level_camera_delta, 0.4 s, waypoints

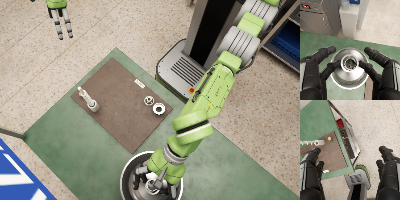R -352 779 569, -12 93 -35, -46 26 85, 126, tips 18 -74 147, 18 74 147, -18 74 147, -18 -74 147. L 7 691 -40, -36 75 -56, -84 0 54, 63, tips 19 39 147, 18 -39 147, -18 -27 146, -18 27 146. Base. Camera 1033, 1 95 31, 100 -1 0

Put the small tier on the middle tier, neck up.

R500500500500500500500i500500500m500500500 L499501501500500500500i500499500m500514496r500486496 B501500500
